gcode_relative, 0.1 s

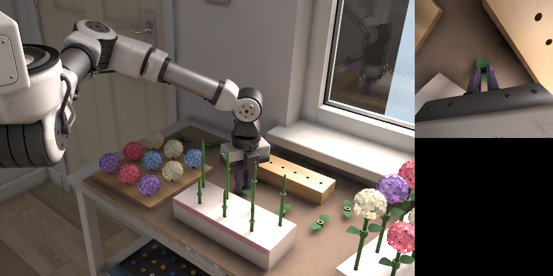R 729 65 778, 0 1 -100, 96 -28 -1, 13. Base. Camera 120 -595 1408, 53 70 -48, 80 -60 0

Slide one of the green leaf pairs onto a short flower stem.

G91 G1 X-0.7 Y-0.5 Z5.0 A0.0 B0.0 C0.0 S9.0
